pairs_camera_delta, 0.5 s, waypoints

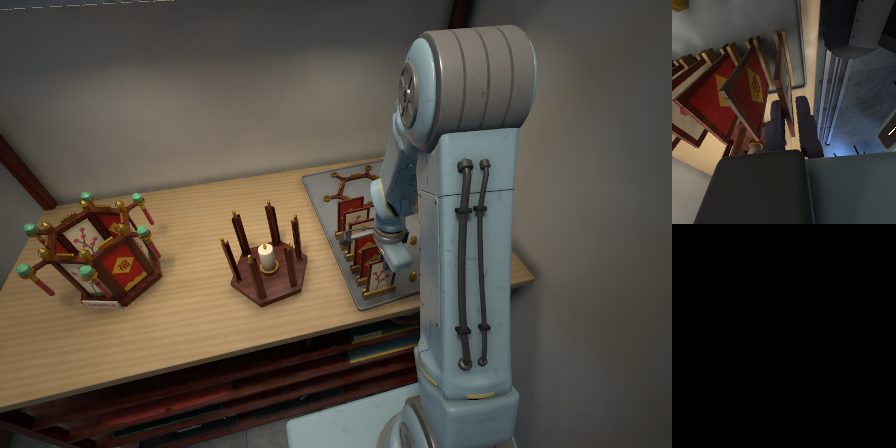R 111 82 753, 1 69 72, 33 68 -66, 12. Base. Camera 748, 0 -69 -72

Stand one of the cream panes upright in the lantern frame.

position x=+0 y=+0 z=+0 grip=-12
